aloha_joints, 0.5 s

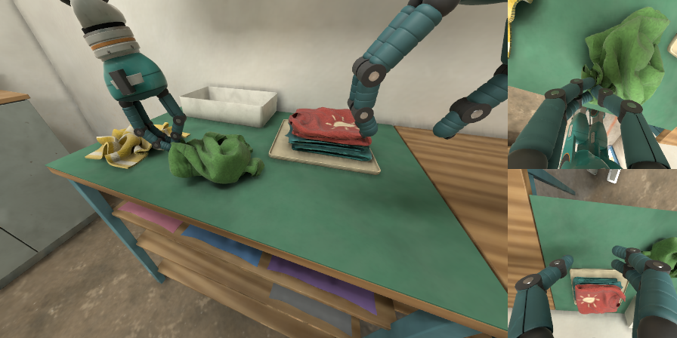R joints 98 35 -74 102 90 -87 -24, 407 14 189, 8 3 -100, -38 93 -1, 56, tips 0 -37 145, 12 36 147, -12 36 147. L joints 59 102 -73 127 -90 52 -12, 339 361 92, 14 -16 -98, 61 -76 21, 0, tips 0 6 146, 12 -4 148, -12 -5 147. Torso joints 484. Base. Head 34 37. Camera 180 49 254, 66 45 -60, 57 -82 0
[1.038, 1.784, -1.271, 2.213, -1.567, 0.901, -0.201, 0.00, 0.000, 0.006, 0.146, 0.012, -0.004, 0.148, -0.012, -0.005, 0.147, 1.707, 0.606, -1.287, 1.781, 1.572, -1.522, -0.426, 0.45, 0.000, -0.037, 0.145, 0.012, 0.036, 0.147, -0.012, 0.036, 0.147, 0.484, 0.000, 0.000, 0.000, 0.601, 0.649]

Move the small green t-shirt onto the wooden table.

[1.129, 1.848, -1.174, 2.264, -1.466, 1.041, -0.226, 0.00, 0.000, -0.024, 0.128, 0.012, 0.019, 0.134, -0.012, 0.017, 0.135, 1.707, 0.606, -1.287, 1.781, 1.572, -1.522, -0.426, 0.44, 0.000, -0.037, 0.145, 0.012, 0.037, 0.147, -0.012, 0.036, 0.147, 0.484, 0.000, 0.000, 0.000, 0.602, 0.649]
